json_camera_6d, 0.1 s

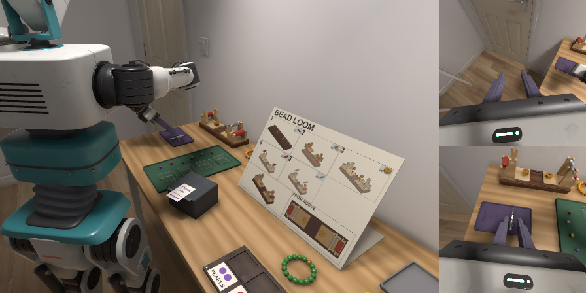R -228 -80 1273, 58 49 65, 52 39 -76, 24. L -635 -315 1197, 26 31 92, 94 14 -31, 46. Camera 586, -2 -88 -47
{"right": {"position": [-0.228, -0.080, 1.273], "rotation": [0.627, -0.778, 0.029, 0.524, 0.394, -0.755], "gripper": 0.024}, "left": {"position": [-0.635, -0.315, 1.197], "rotation": [0.224, -0.941, 0.253, 0.940, 0.140, -0.312], "gripper": 0.046}}

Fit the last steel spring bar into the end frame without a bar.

{"right": {"position": [-0.226, -0.078, 1.279], "rotation": [0.627, -0.778, 0.029, 0.523, 0.394, -0.756], "gripper": 0.024}, "left": {"position": [-0.635, -0.315, 1.196], "rotation": [0.223, -0.941, 0.253, 0.940, 0.139, -0.311], "gripper": 0.046}}
